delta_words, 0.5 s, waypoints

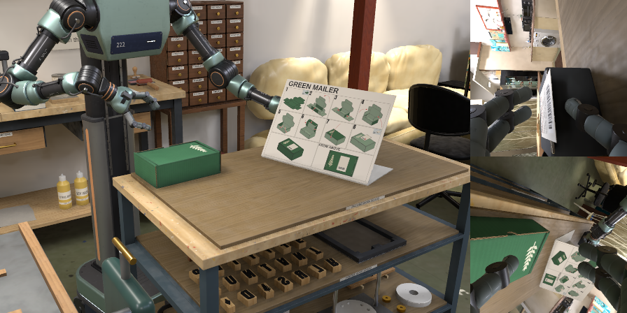R -282 445 1657, 72 58 36, 21 -69 69, 64, tips 0 -42 146, 12 40 146, -12 40 147. L 443 545 1951, 98 17 -7, -17 99 1, 36, tips 0 27 145, 12 -26 147, -12 -26 146. Base. Camera 636, 0 33 94, 100 0 0

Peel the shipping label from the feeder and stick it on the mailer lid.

R left 1 away 1 open 1t500500500i500500500m500500500 L right 2 down 1 tipaway 0 close 5t500496500i500504500m500504500 B500500500
